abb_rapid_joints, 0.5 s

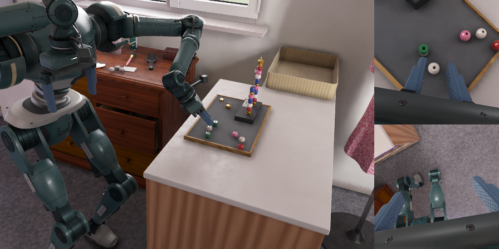R joints 130 52 -102 115 -60 98 -117, 363 -205 302, 0 0 -100, 0 -100 0, 110. L joints 90 47 -112 117 -135 91 -57, 476 280 62, 45 46 -76, 72 -69 1, 33. Torso joints 355. Base. Camera 991 -664 685, -46 72 -52, 82 56 5
T_ROB_R: MoveAbsJ [129.9,51.7,-102.1,115.1,-59.7,97.6,-117.2], vmax, fine, tool0;
T_ROB_R: g_MoveTo 110.0;
T_ROB_L: MoveAbsJ [90.5,47.4,-112.2,117.0,-135.1,91.1,-56.7], vmax, fine, tool0;
T_ROB_L: g_MoveTo 32.6;
Set_torso [355.5];
Set_base [0.0,0.0,0.0];

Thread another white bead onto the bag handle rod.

T_ROB_L: MoveAbsJ [89.3,47.2,-112.7,115.6,-136.2,89.7,-56.7], vmax, fine, tool0;
Set_base [0.0,0.1,0.0];
